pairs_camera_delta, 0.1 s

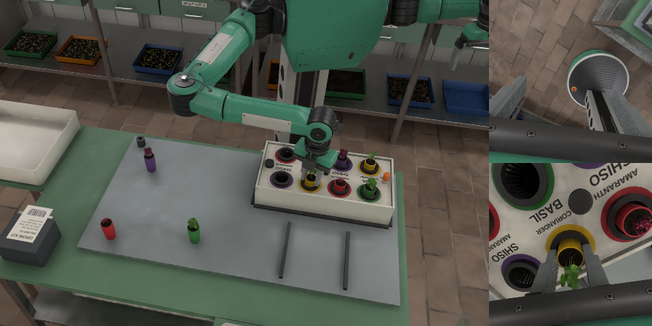R 191 44 1329, -2 68 73, 84 40 -36, 32. L 658 -288 1342, -1 69 73, -99 11 -12, 110. Base. Camera 1110, 1 -69 -73

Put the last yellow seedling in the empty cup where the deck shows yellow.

R: position x=+0 y=+2 z=+2 rotation rx=-0.1 ry=+0.0 rz=+0.0 grip=-3 | L: position x=+0 y=+0 z=+0 | base forward=+0 left=+0 turn_left=+0.0
